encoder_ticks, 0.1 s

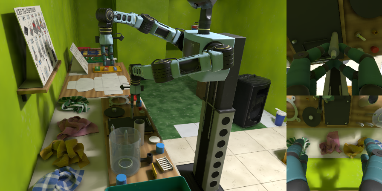R joints 114 1 -105 43 -63 98 131, 569 -35 1201, 0 0 -100, 0 100 0, 112, tips 19 -66 131, 19 66 131, -19 66 131, -19 -66 131. L joints 79 0 -102 80 -100 77 -18, 410 -78 907, 0 1 -100, -19 -98 -1, 10, tips 19 13 130, 19 -14 131, -19 -5 127, -19 5 127. Torso joints 774. Base. Camera 640 1082 1484, -21 -89 -40, -97 23 2
3346,2056,856,2536,1327,3166,3540,112,19,-66,131,19,66,131,-19,66,131,-19,-66,131,2944,2048,892,2958,911,2927,1839,10,19,13,130,19,-14,131,-19,-5,127,-19,5,127,774,0,0,2048

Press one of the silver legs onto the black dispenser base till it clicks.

3345,2055,856,2535,1327,3166,3539,112,19,-66,131,19,66,131,-19,66,131,-19,-66,131,2935,2044,885,2948,905,2919,1836,0,19,-22,106,19,35,84,-19,34,89,-19,-34,89,774,0,0,2048
